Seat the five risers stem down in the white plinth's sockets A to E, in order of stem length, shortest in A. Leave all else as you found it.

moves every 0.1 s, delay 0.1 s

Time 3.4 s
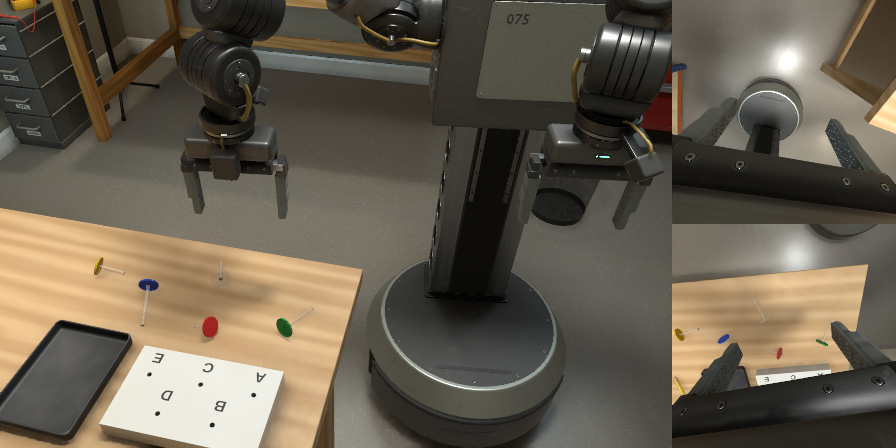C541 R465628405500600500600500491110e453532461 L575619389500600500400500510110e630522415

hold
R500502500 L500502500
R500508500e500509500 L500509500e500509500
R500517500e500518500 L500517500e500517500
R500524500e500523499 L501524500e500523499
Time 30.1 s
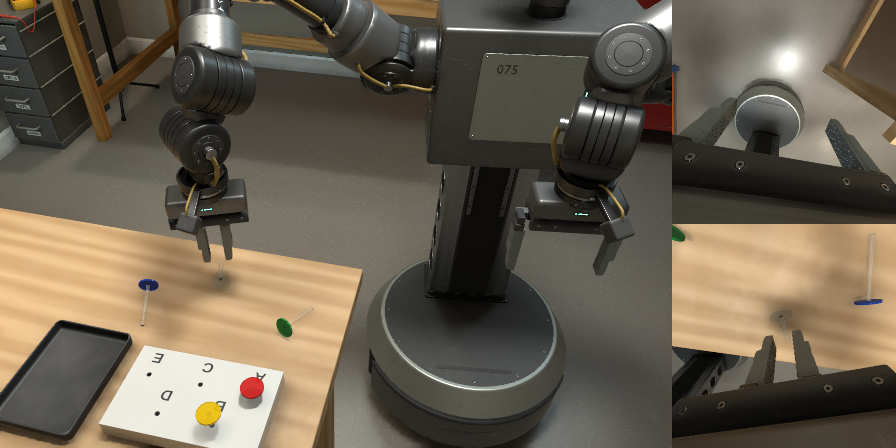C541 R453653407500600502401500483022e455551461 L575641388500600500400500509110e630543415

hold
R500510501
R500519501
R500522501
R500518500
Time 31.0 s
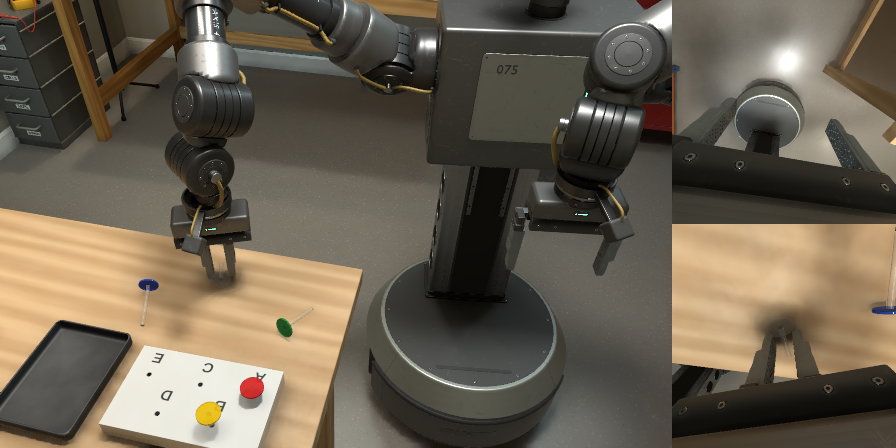C541 R453663408500600502401500483022e452556458 L575641389500600500400500509110e630543415

R500500500500500500478
hold
hold
hold
hold
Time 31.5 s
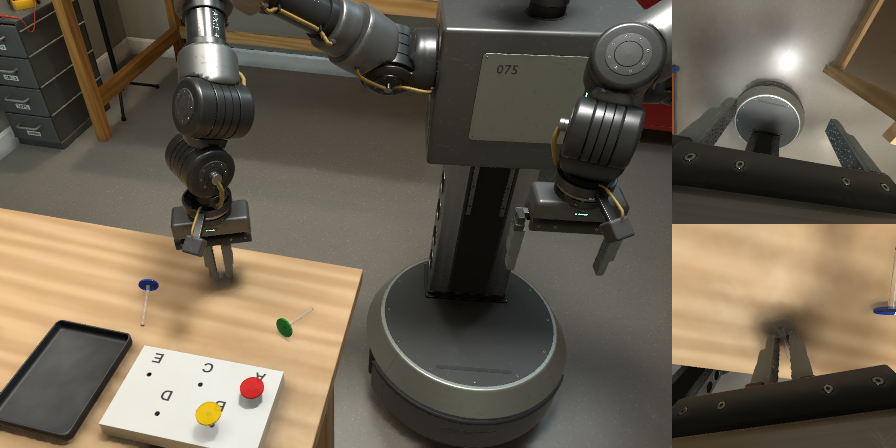C541 R453663408500600502401500483005e452556458 L575641388500600500400500509110e630543415

hold
R500498500
R500493500
R500487500
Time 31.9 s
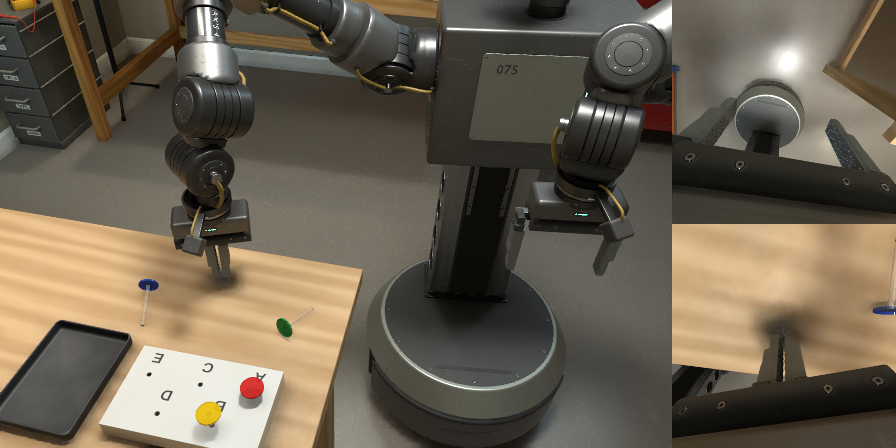C541 R453662408500600502401500483005e452556458 L575641388500600500400500509110e630543415

R500481500
R500477500
R501484500
R501494500
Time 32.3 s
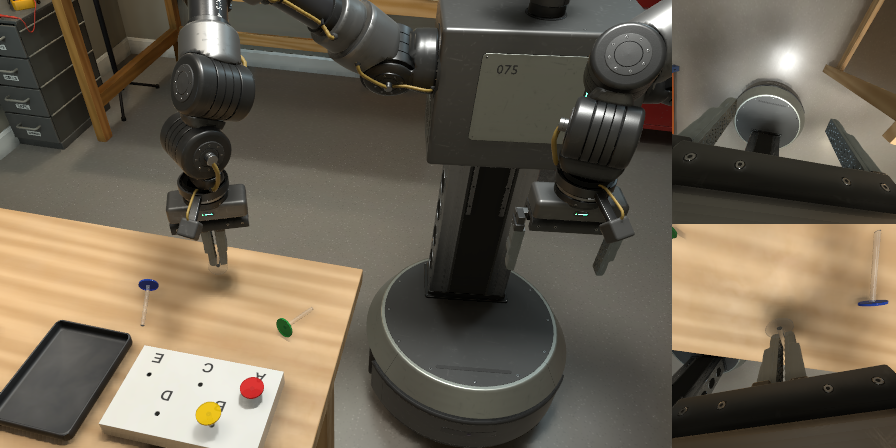C541 R453654408500600502401500483005e454552461 L575641389500600500400500509110e630543415

hold
hold
hold
R500496494496502501500
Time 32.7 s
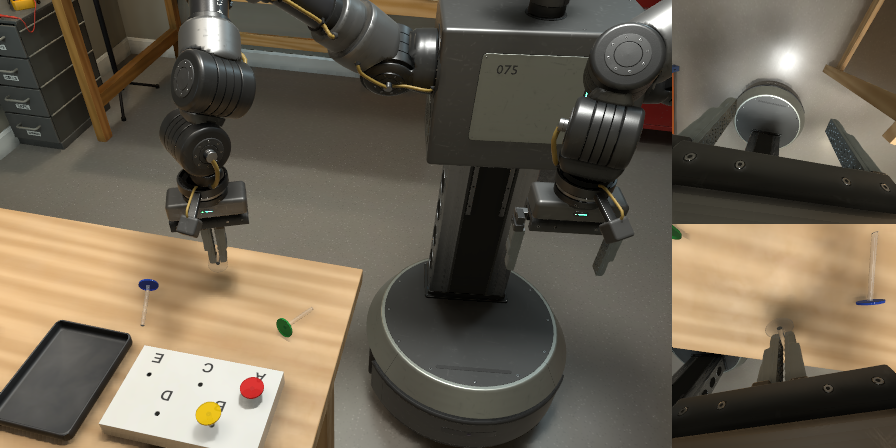C541 R453654408500600502401500483005e454552461 L575641388500600500400500509110e630543415

R500492487490504503500
R501488479485505504500
R501486473481506505500
R501486469478507505500
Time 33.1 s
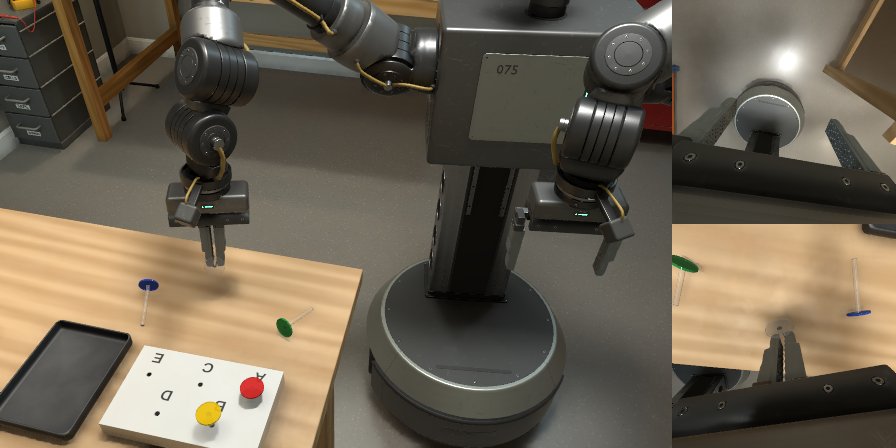C541 R453650400494598483401492490005e452551467 L575641389500600500400500509110e630543415

R501488468477508505500
R501491467476508504500
R501493467476507503500
R501495466476506503500
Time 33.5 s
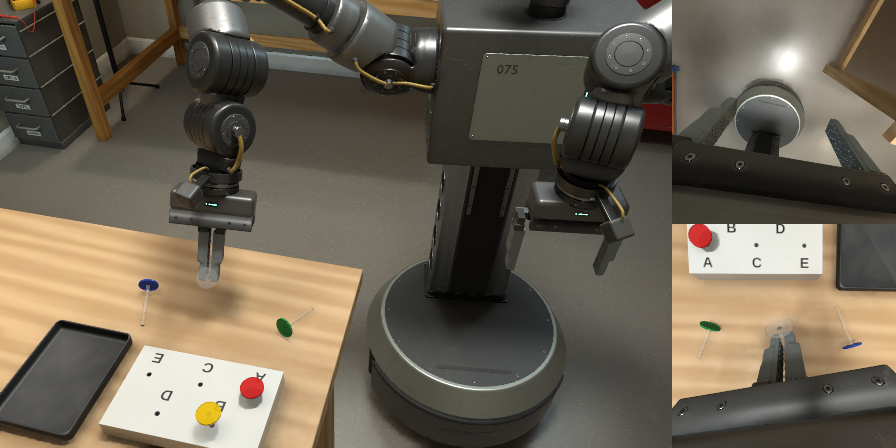C541 R453646386485587453401486505005e448555471 L575641389500600500400500509110e630543415

R501496466476506503500
R501497466476506502500
R501497465475505501500
R501498466475504501500
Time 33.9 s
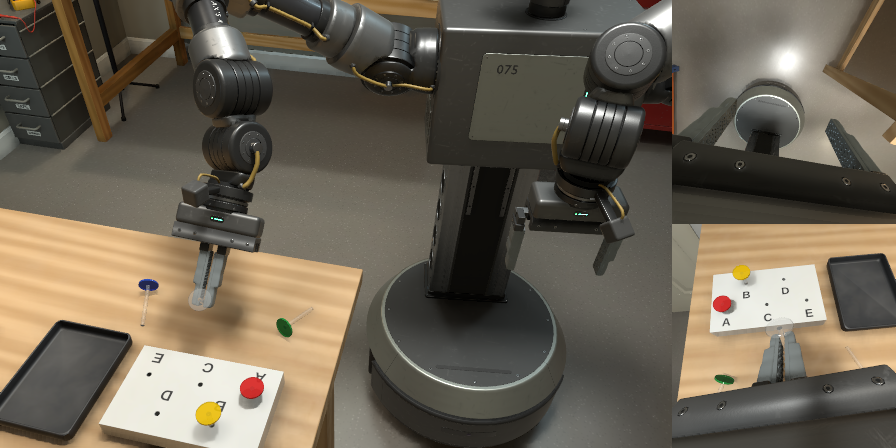C541 R454644371478565428403488519005e443564468 L575641388500600500400500509110e630543415

R501498466475504500500
R502499466476503500500
R501501467477503500500
R500505474481502500500
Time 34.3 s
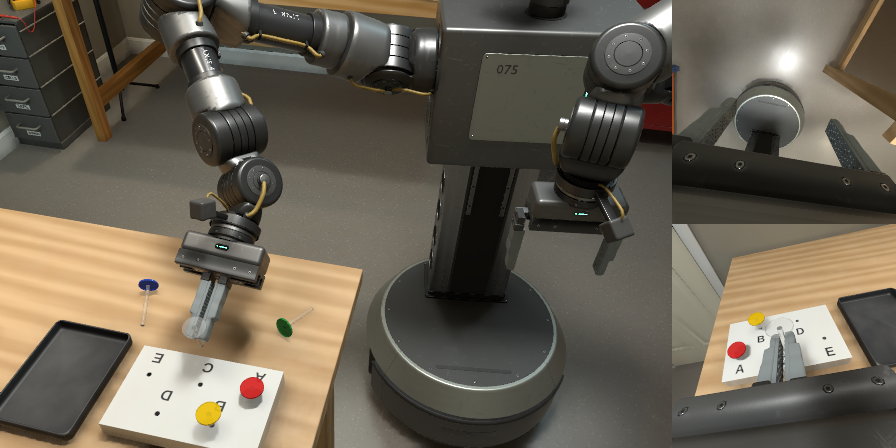C541 R455644357474538411404496527005e438579461 L575641389500600500400500509110e630543415

R499508482485501500500
R500509491491500500500
R500510497
R501508500
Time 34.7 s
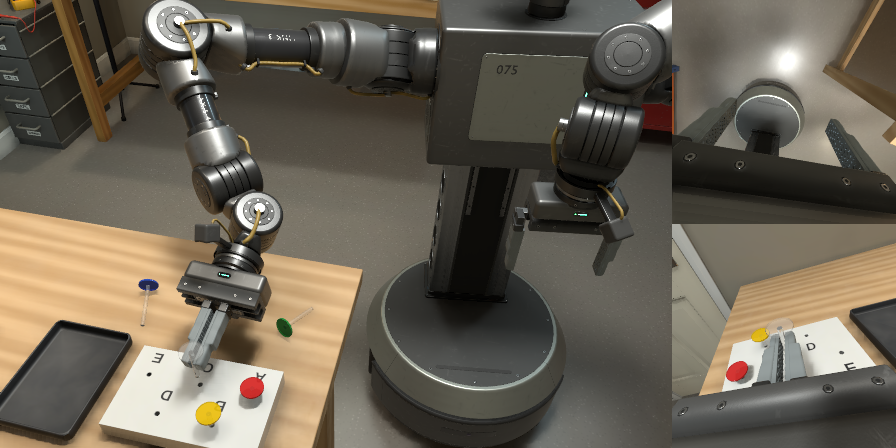C541 R454647352472525407404500529005e437588457 L575641388500600500400500510110e630543415

R501506500
R501503500
hold
hold
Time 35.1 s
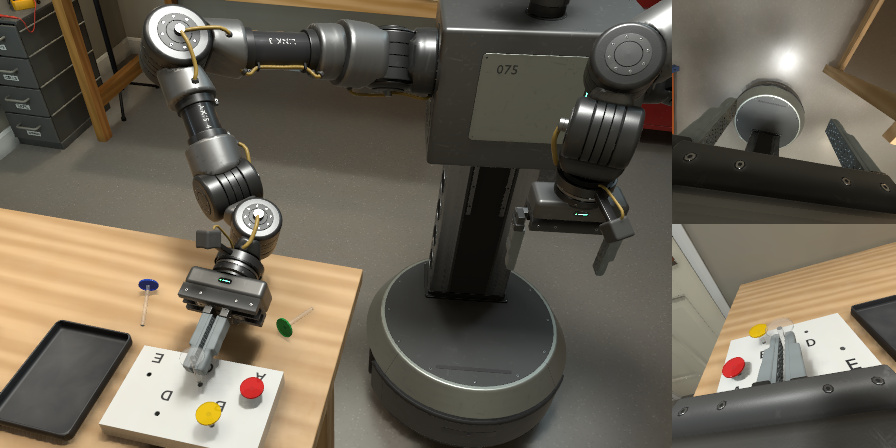C541 R455649352473525407404500528005e437589456 L575641388500600500400500509110e630543415

hold
R500501500
R500503500
R501504500
R501504500
R500504500
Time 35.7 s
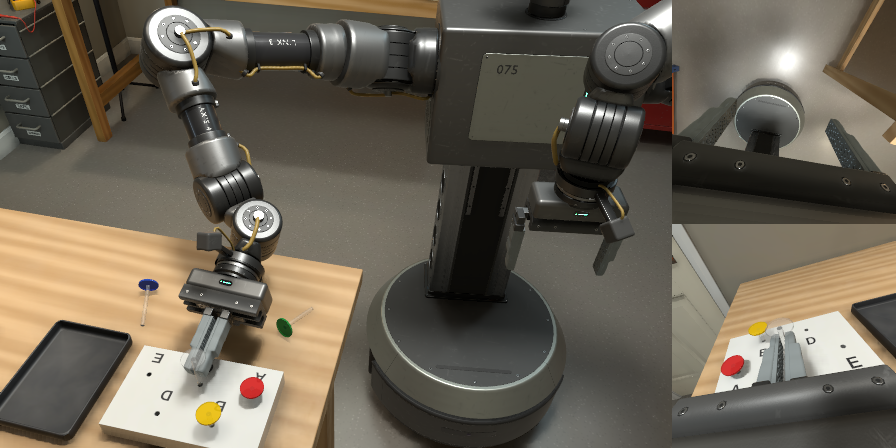C541 R455651352473526407404500528005e437590455 L575641388500600500400500509110e630543415

R500503500
R500504501
R500505500
R500507500
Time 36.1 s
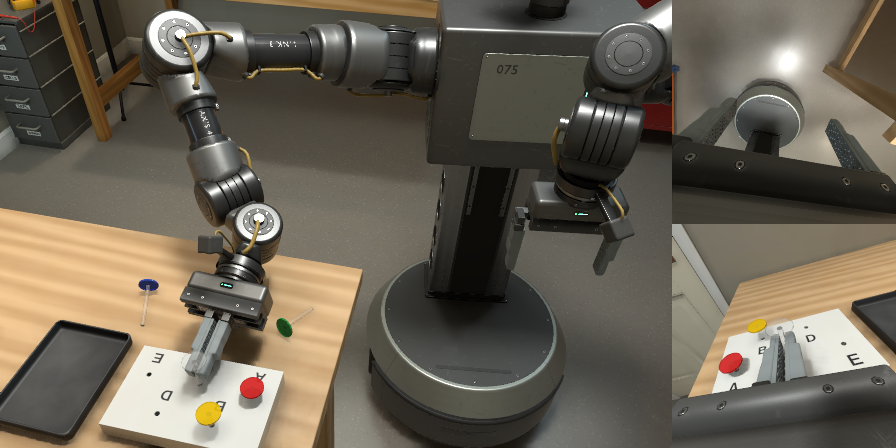C541 R455652352473525407404500528005e438591454 L575641389500600500400500509110e630543415

R500505500e503499494
R500505500e504496492
R501505500e505497491
R501504500e504498493
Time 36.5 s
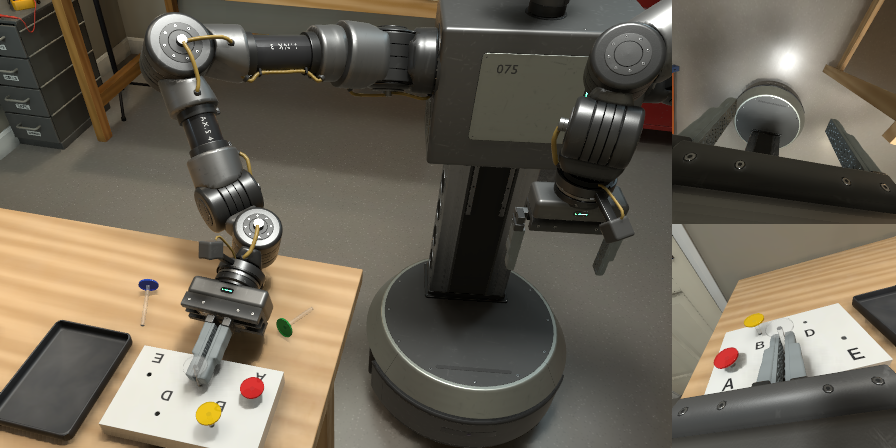C541 R455654352473525407404500528005e439590451 L575641388500600500400500509110e630543415

hold
R500501500500500500500
hold
hold
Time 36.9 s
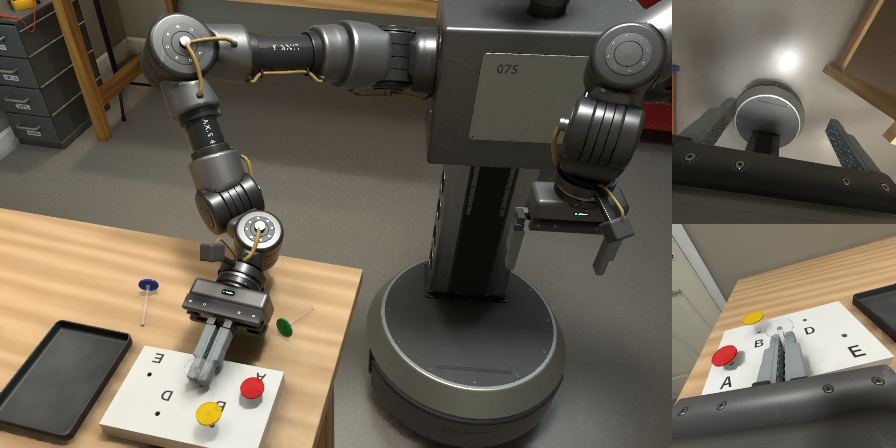C541 R455655352473525407404500528005e439590451 L575641389500600500400500509110e630543415

R500501500501500500517
hold
R500501500500500500500
hold
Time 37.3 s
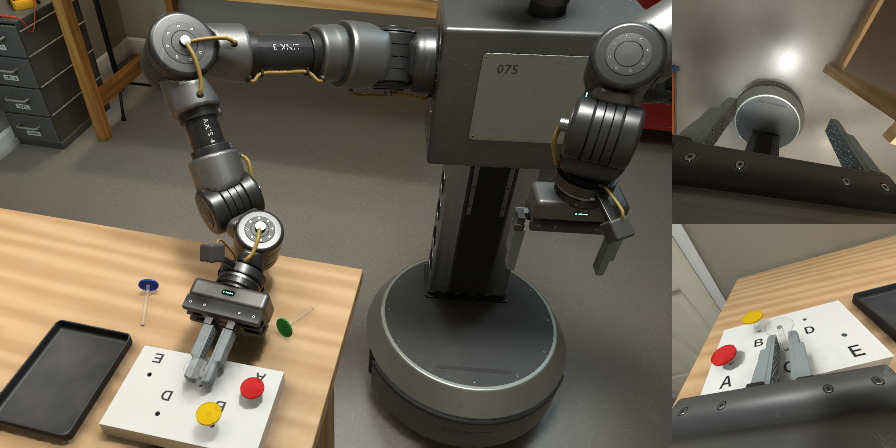C541 R455655352473526407404500528022e439590451 L575641388500600500400500509110e630543415

hold
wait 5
R500500501
hold
hold
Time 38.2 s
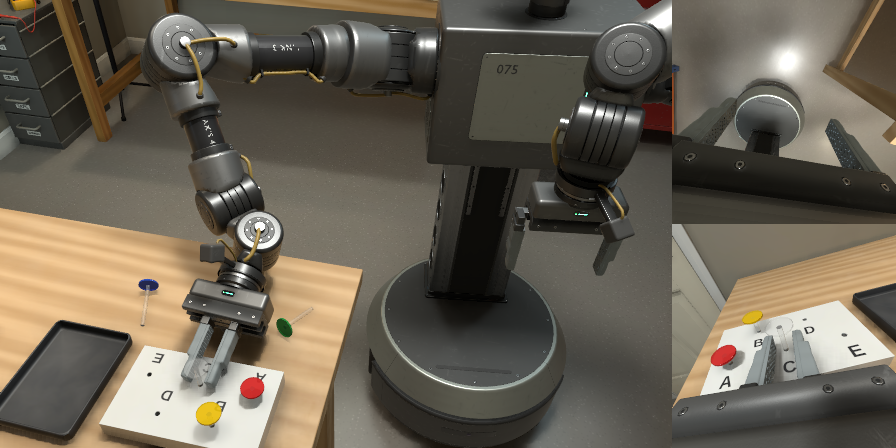C541 R455655352473525407404500528022e439590451 L575641388500600500400500509110e630543415

hold
R502499505
R503497510
R504495514
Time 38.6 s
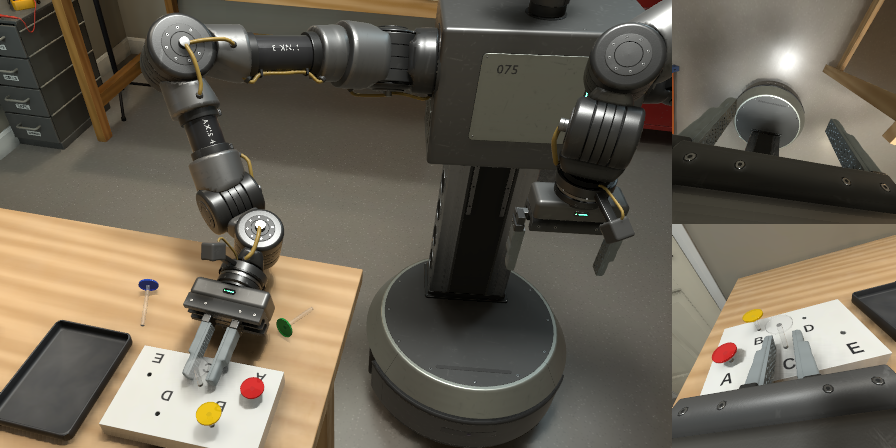C541 R455655354473525407404500528022e439590452 L575641388500600500400500509110e630543415

R505495516501500499500
R507495515505500497500
R509495514509500494500
R513493513513500490500e515451503
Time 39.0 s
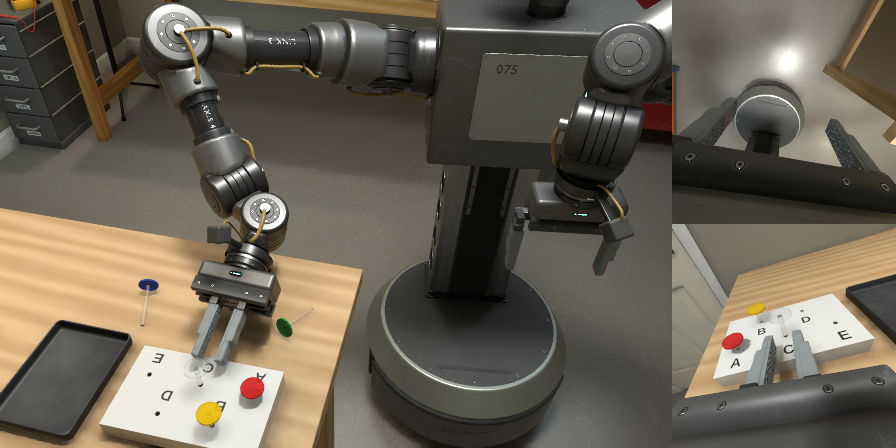C541 R458653361474532409404502528022e437586458 L575641388500600500400500509110e630543415

R514492514517501488500
R514492514521502487500
R514493514524503487500
R515495514525504486500e532456492
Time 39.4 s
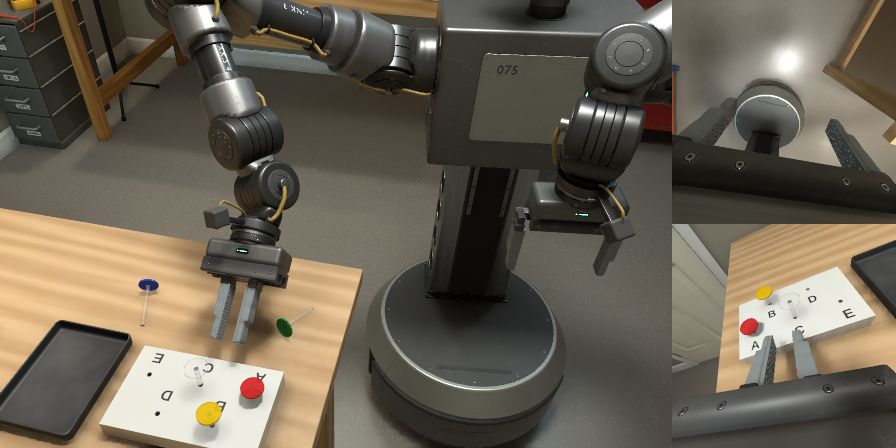C541 R464650366482560422406512531022e449562456 L575641388500600500400500509110e630543415

R516496515526505486500e521473496
R517497515526506487500e511488495
R518498514525505487500e508496491
R520500514525505487500e508499486
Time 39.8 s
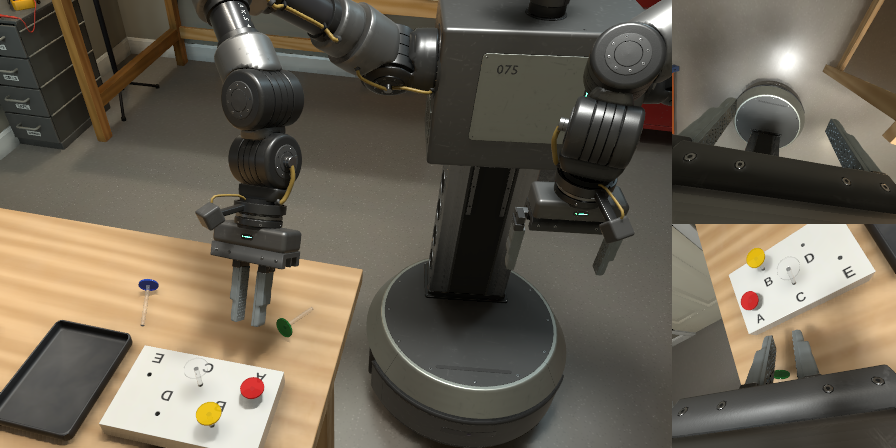C541 R471649373491586449411516543022e455555455 L575641389500600500400500510110e630543415

R520500514525506488500e511500480
R520501514526506490500e511504475
R520502514526506490500e511509472
R519505513525506490500e514510469
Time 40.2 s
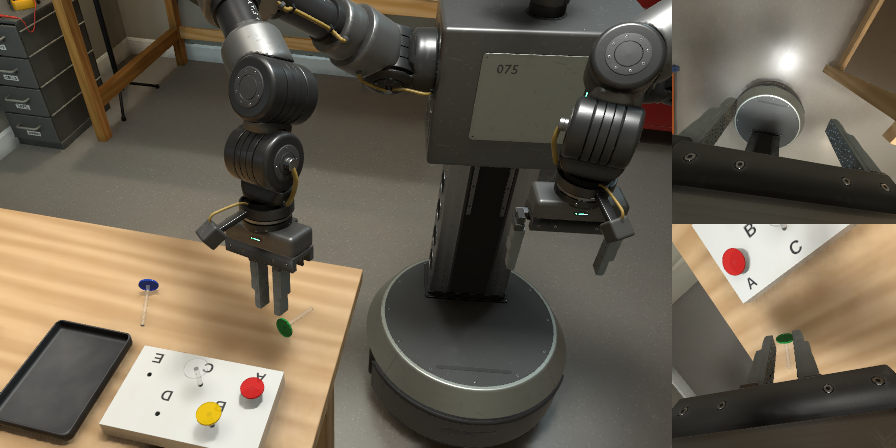C541 R479649379502599484418511556022e459557446 L575641389500600500400500509110e630543415

R516509512524505491500e516510468
R512510508520504493500e514514469
R507510504516504495500e513514473
R502507502509502497500e509509483
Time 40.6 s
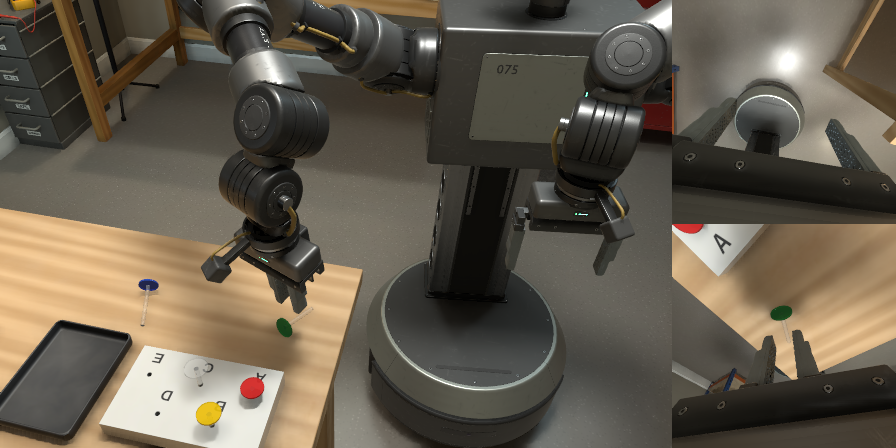C541 R484653382512599512422502563022e464562434 L575641388500600500400500509110e630543415

R501503501504501499500
hold
hold
R501510502
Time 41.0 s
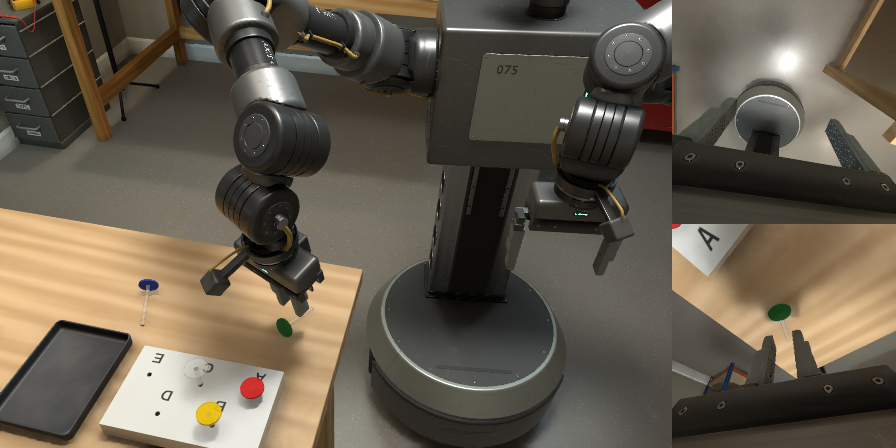C541 R484653383513598516423500564022e466563432 L575641389500600500400500509110e630543415

R502519504
R502521504
R502517503
R502511502
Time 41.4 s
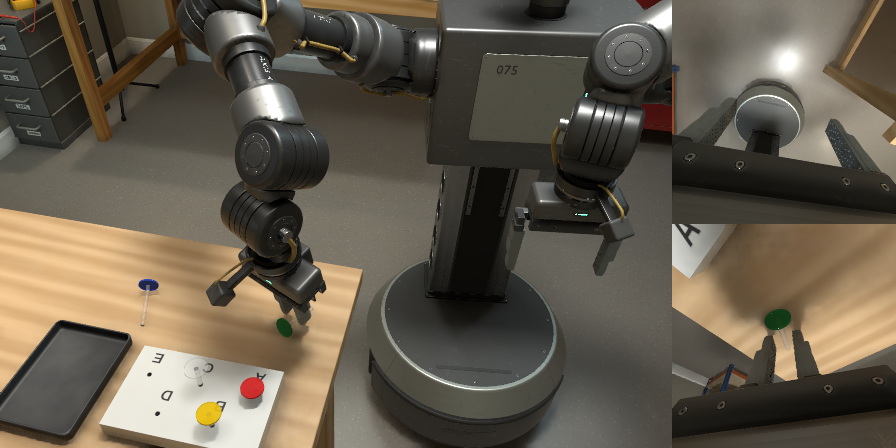C541 R484661384513598516423500564022e464566431 L575641388500600500400500509110e630543415

R502507501
hold
hold
hold
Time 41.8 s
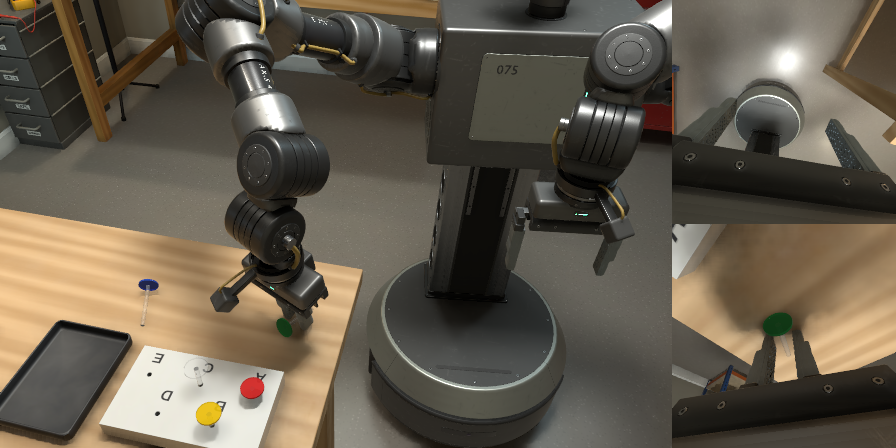C541 R485663384513598516423500564022e463567430 L575641388500600500400500509110e630543415

R500500501500500500478
hold
hold
hold
hold
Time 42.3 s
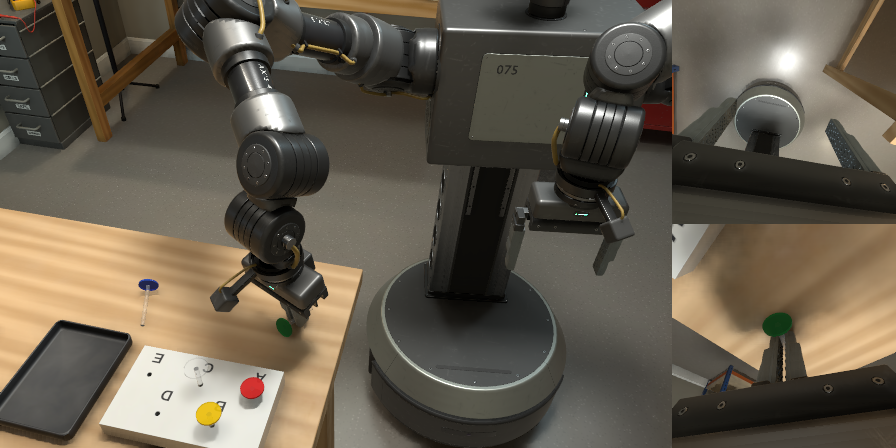C541 R485663384513598516423500564005e463568431 L575641388500600500400500509110e630543415

hold
R500496500
R500491500
R500484500
R500477500
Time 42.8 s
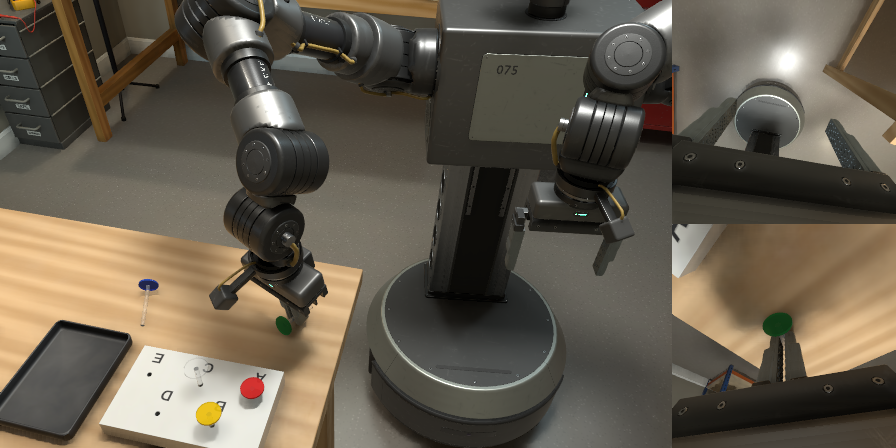C541 R485661384513598516423500564005e464566432 L575641388500600500400500509110e630543415

R501479500
R501489500
hold
hold
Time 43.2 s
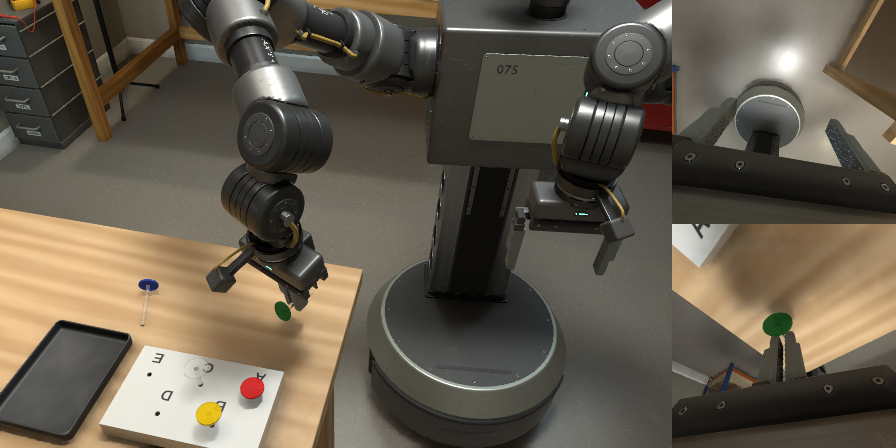C541 R485654384513598516423500564005e465562433 L575641389500600500400500509110e630543415

hold
R499491499495497500500
R497482497489495500500
R493472493483493500500
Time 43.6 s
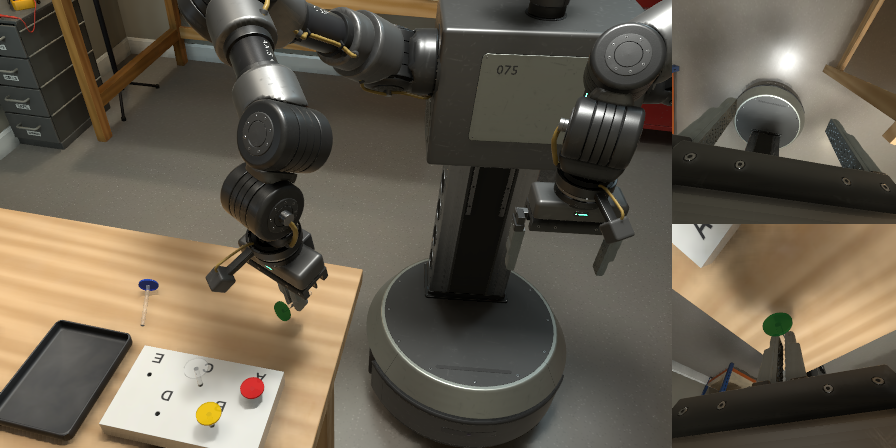C541 R485652384513599511421503562005e463560437 L575641388500600500400500509110e630543415

R487467488480491501500e479492535
R480472480477490502500
R474480474476489503500
R471488470475489504500
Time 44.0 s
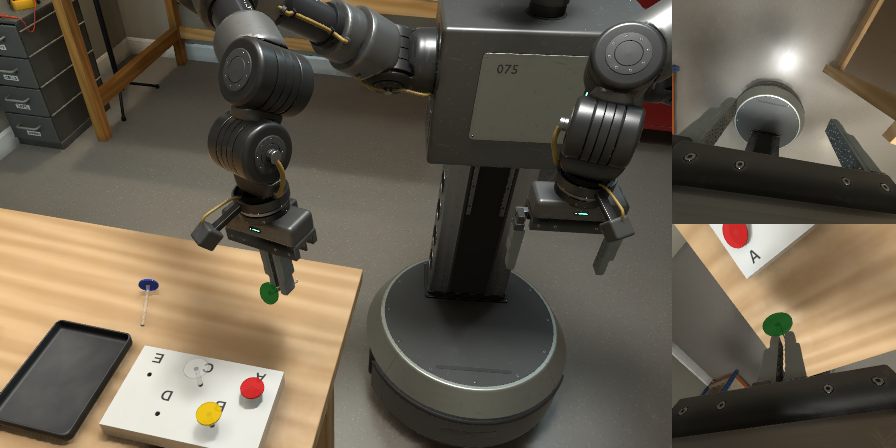C541 R478640377512598483414518547005e454559451 L575641389500600500400500509110e630543415

R470492469475490505500
R469494469475490506500
R469496469475490508500
R469498469475491509500
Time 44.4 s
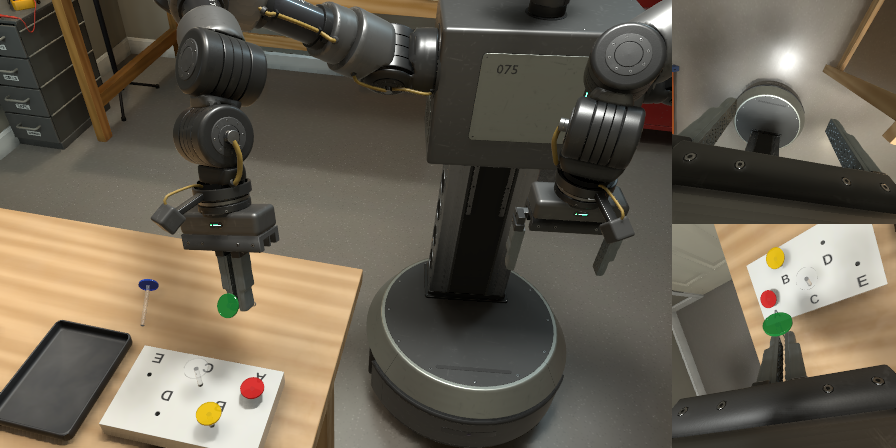C541 R466637364510587452406525525005e445567459 L575641389500600500400500509110e630543415

R469499469475492509500
R469501469475493510500
R468503469475494511500
R470509471476494512500
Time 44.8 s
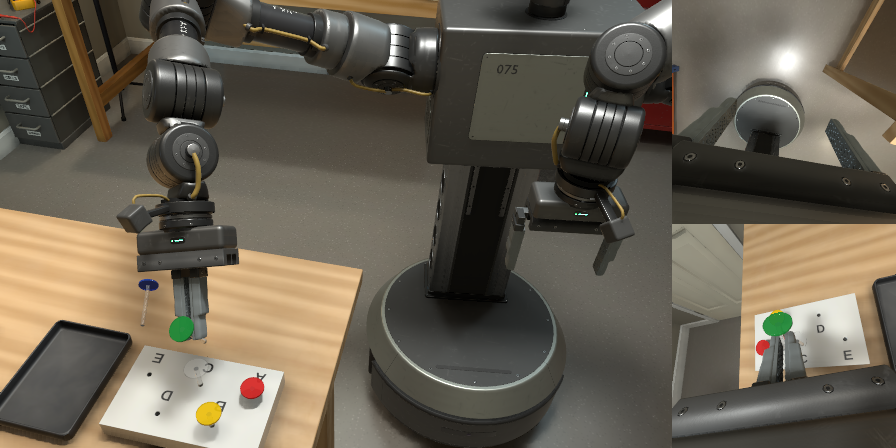C541 R453637351506566425402517507005e438579464 L575641389500600500400500509110e630543415

R473515474478495512500
R483520484482497510500
R492523493486498507500
R498519499491499504500
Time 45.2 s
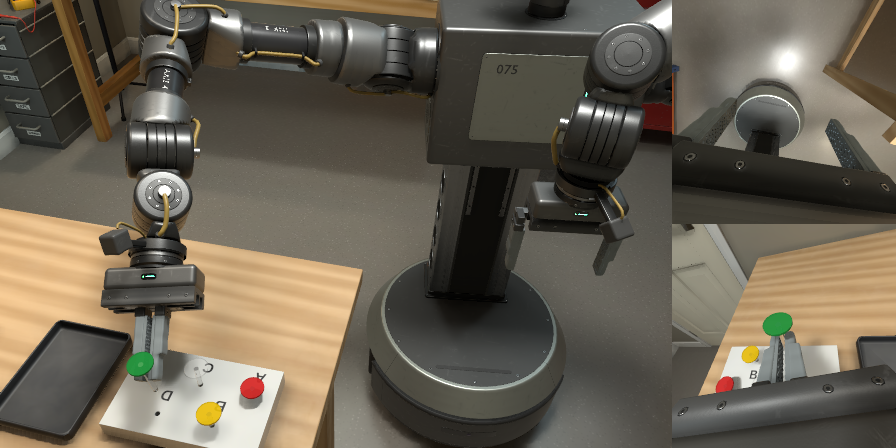C541 R444643342503544410400502498005e434590463 L575641388500600500400500509110e630543415

R500514501
R501509500
R501506500e502497495
hold
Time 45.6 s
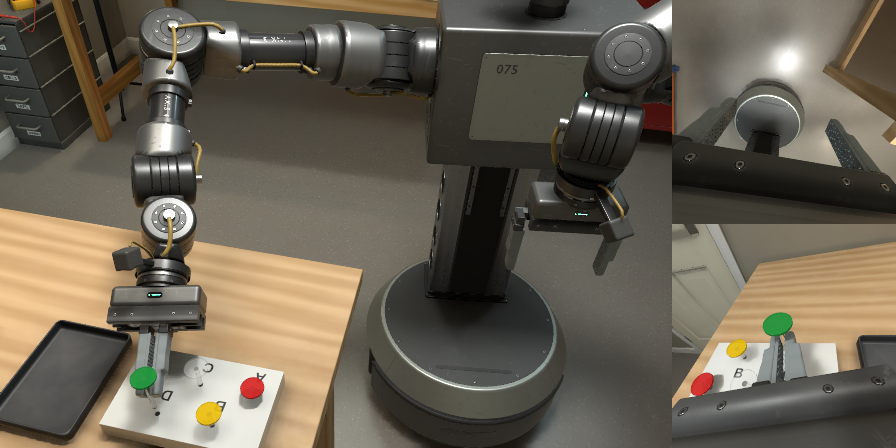C541 R443648342503539408400500497005e434593462 L575641388500600500400500509110e630543415

R500501500
hold
hold
hold
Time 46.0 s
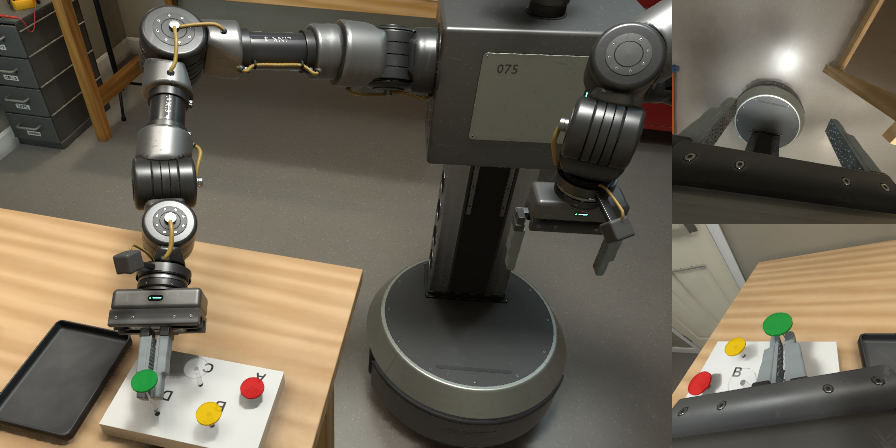C541 R443649342503539408400500497005e435592462 L575641388500600500400500509110e630543415

R501501500
R501503500
R501504500
R500505500
R500504500
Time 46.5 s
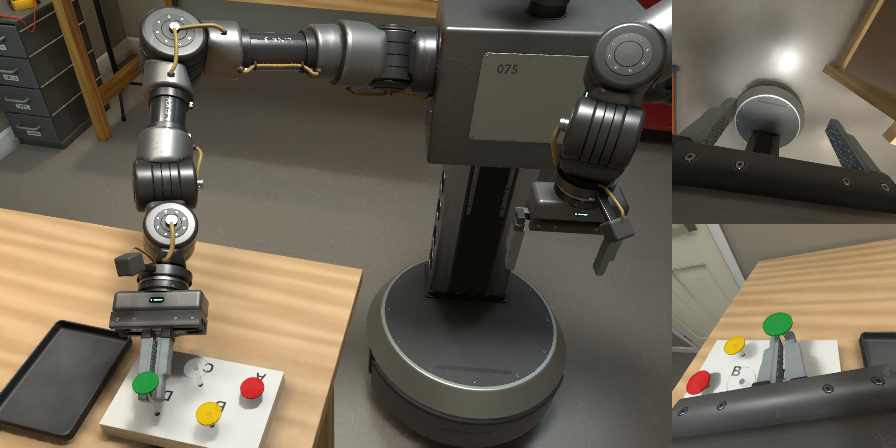C541 R444650342503539408400500497005e435593461 L575641388500600500400500509110e630543415

R500503500e502497497
R500504500e503495495
R500505500e502496497
R500505500
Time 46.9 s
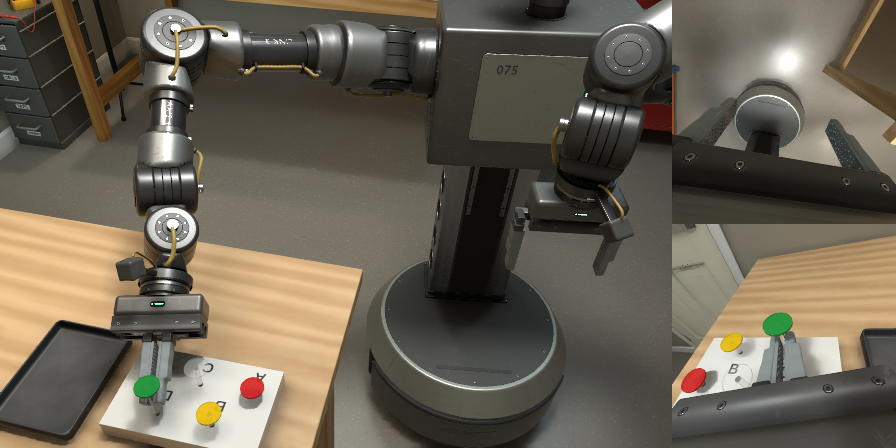C541 R444652342503539408400500497005e436592459 L575641388500600500400500509110e630543415

R500506501
R501505501
R501505500
hold
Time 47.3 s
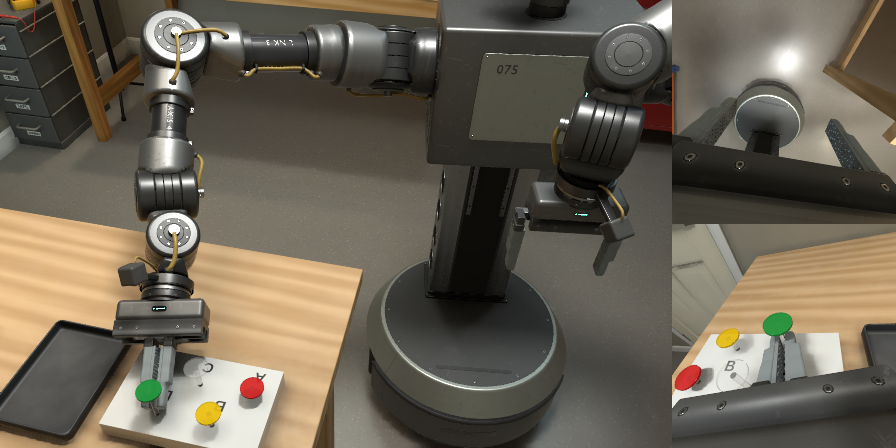C541 R444654342503539408400500497005e436592458 L575641388500600500400500509110e630543415

hold
hold
hold
R500501501501500500517
hold
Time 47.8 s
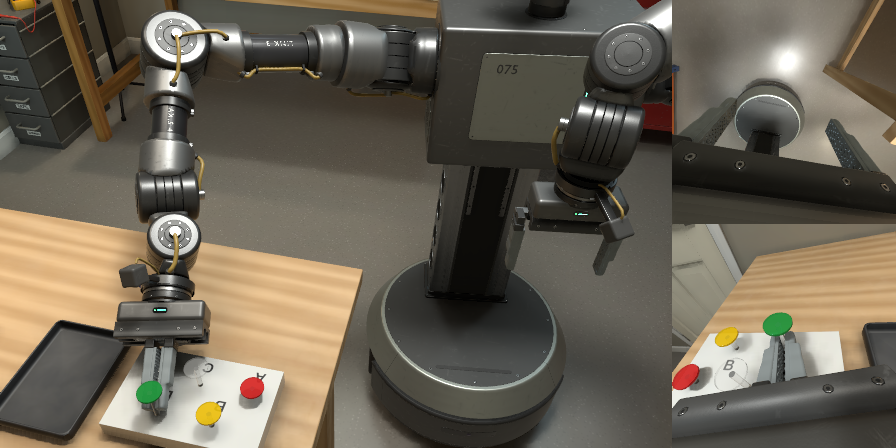C541 R444655342503539408400500497007e436592458 L575641389500600500400500509110e630543415

R500501500
hold
hold
hold
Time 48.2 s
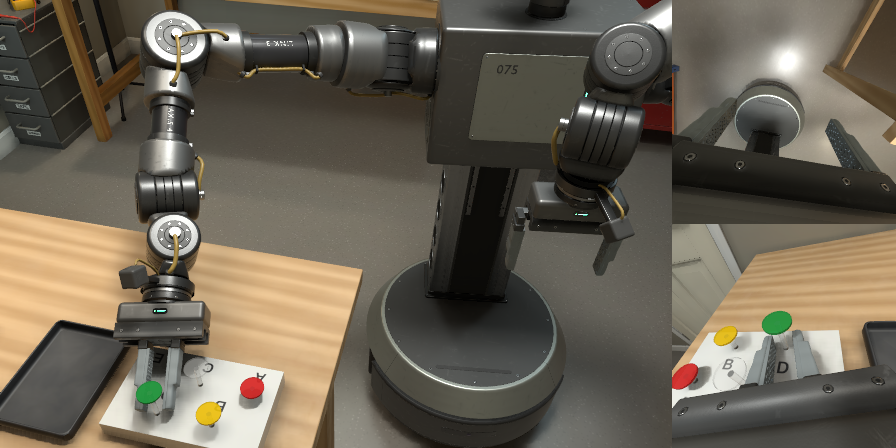C541 R444655342503539408400500497022e436592458 L575641388500600500400500509110e630543415

hold
R500498505
R500496510
R500494514
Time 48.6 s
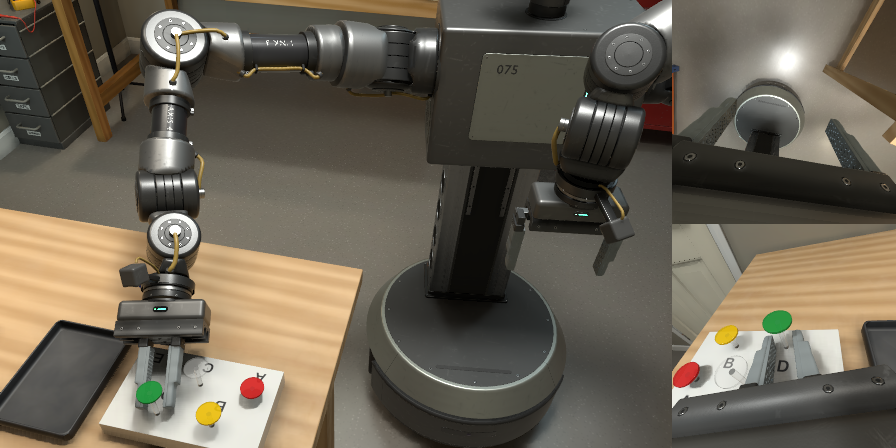C541 R443654344503539408400500497022e435592460 L575641388500600500400500509110e630543415

R500492515500500499500
R499493516502503494500
R499493515505506487500
R497494515509510479500
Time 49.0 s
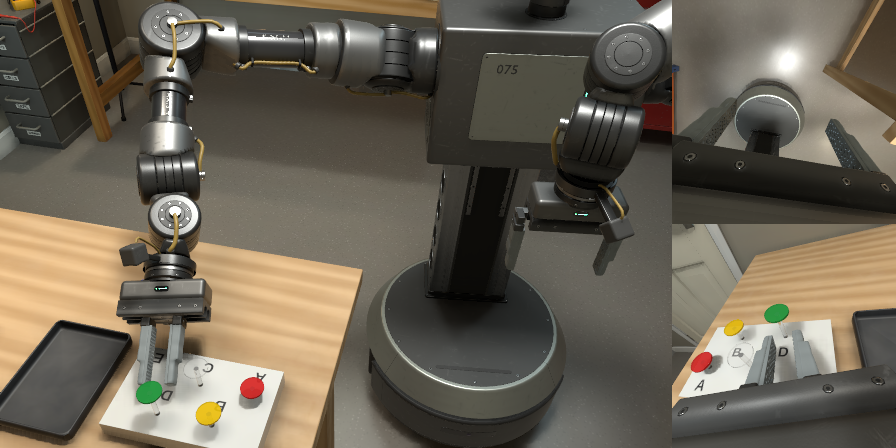C541 R443651350502542409400509502022e433592469 L575641388500600500400500509110e630543415

R495494517511514474500
R494494517512517472500
R494494517513519471500
R493495517514520471500
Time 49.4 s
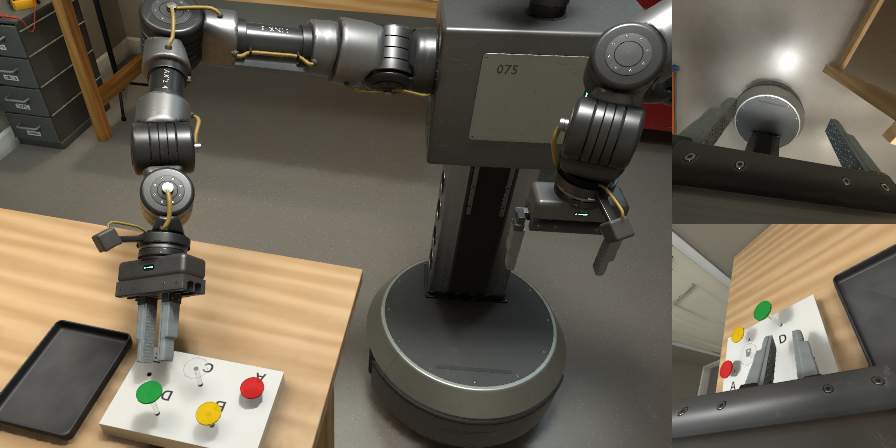C541 R441649358502556417415544528022e432590474 L575641389500600500400500509110e630543415

R493496517513521472500
R493496518513523473500
R492497518514525474500
R492498518514526475500
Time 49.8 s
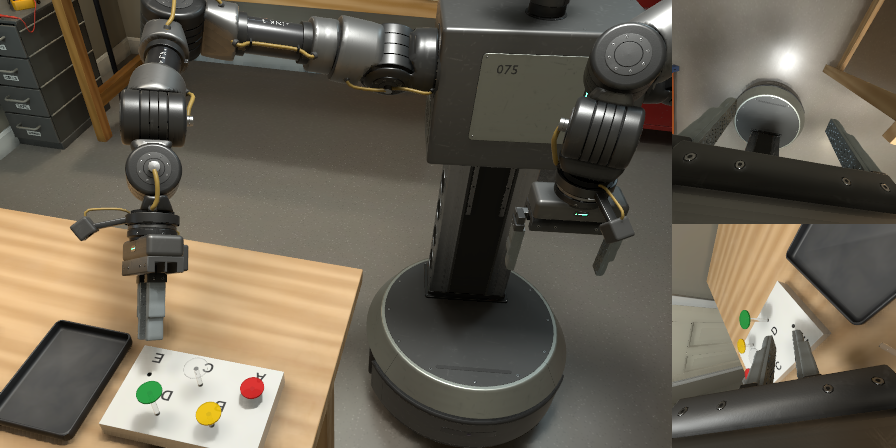C541 R437648365502570429452563561022e432586476 L575641389500600500400500509110e630543415

R493499517513526476500
R493499518513528478500
R493500518514528479500
R493500518513529480500
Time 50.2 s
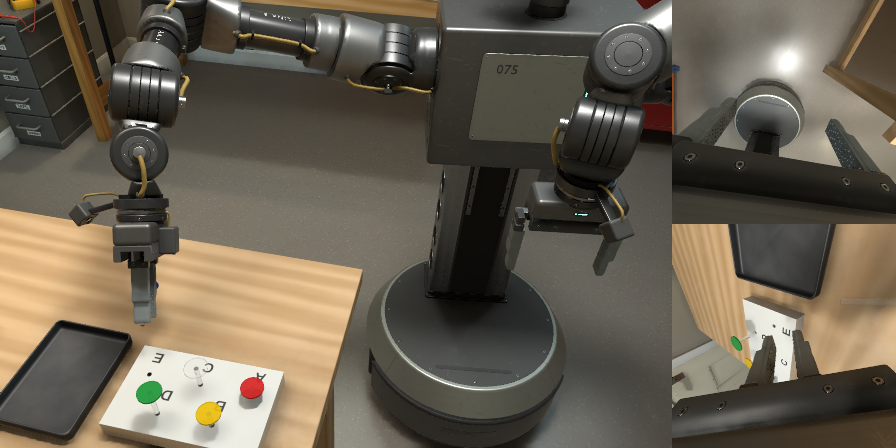C541 R434647373502582443502557582022e434582474 L575641389500600500400500509110e630543415

R493500517513530482500e504493491
R493501518513531483500
R493502518514532484500
R493501518514533486500
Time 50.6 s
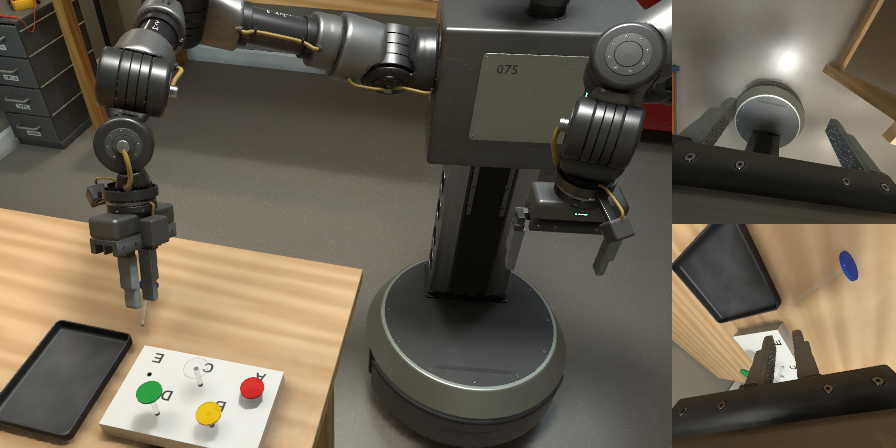C541 R431648381502591459552535578022e436579471 L575641389500600500400500509110e630543415

R493501518513533488500
R493502518513534489500
R492504518513534490500
R493507515512533493500
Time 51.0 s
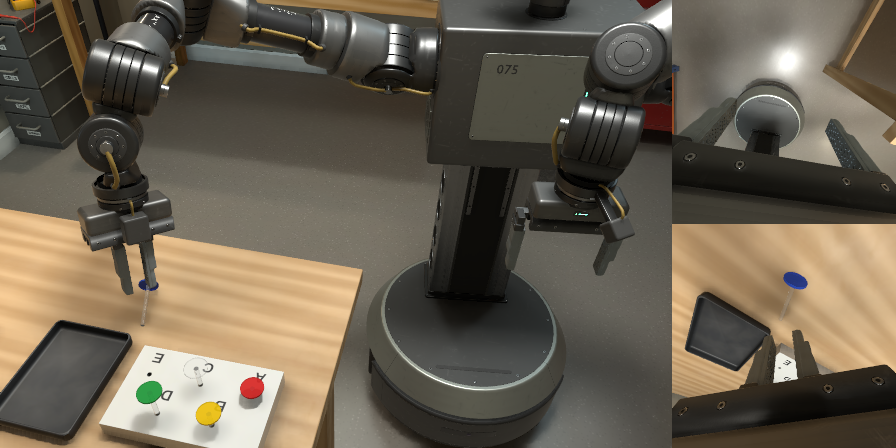C541 R428649388501597476587510548022e439575465 L575641389500600500400500509110e630543415

R495510513512531494500e509493481
R498510507510526496500e510493481
R499508502507520498500e509495482
R500505500504510499500e506497489
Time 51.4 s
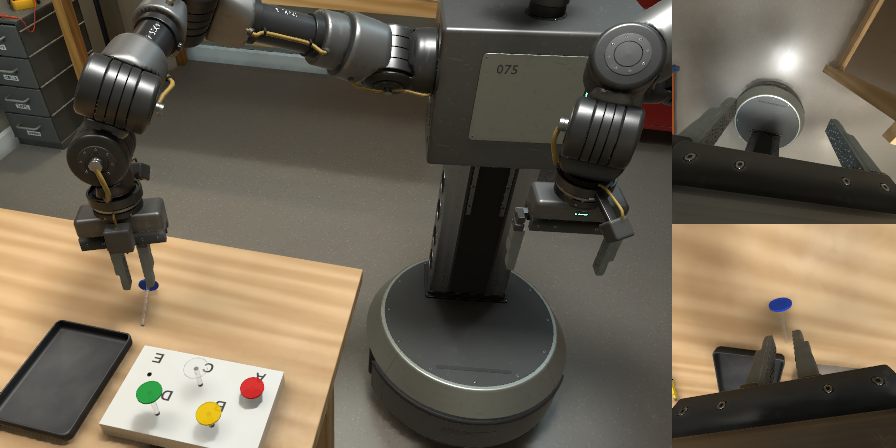C541 R426653391501599490599500511022e442573458 L575641388500600500400500509110e630543415

hold
R500500500500500500500
hold
R501501500
R501509499
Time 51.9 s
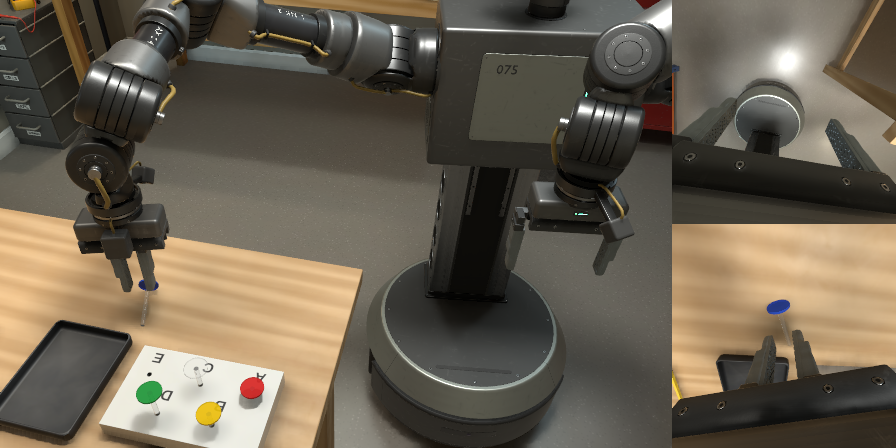C541 R426653391501600491600500508022e443573456 L575641389500600500400500509110e630543415

R501518499
R500521499
R500518498
R500512499
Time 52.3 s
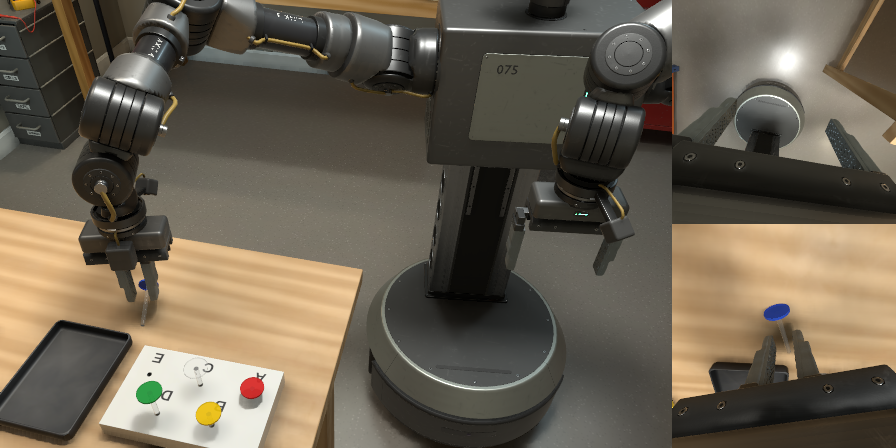C541 R426660391501600491600500509022e442576455 L575641388500600500400500509110e630543415

R500507499
R500503500
hold
hold
